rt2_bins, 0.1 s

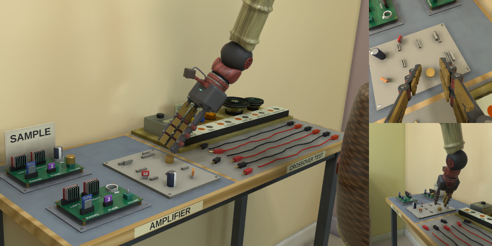R 618 -24 63, 41 45 -79, 74 -67 0, 39. Camera 131 1127 509, 35 -89 -30, -92 -39 6

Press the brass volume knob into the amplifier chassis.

0 128 128 128 128 128 128 180
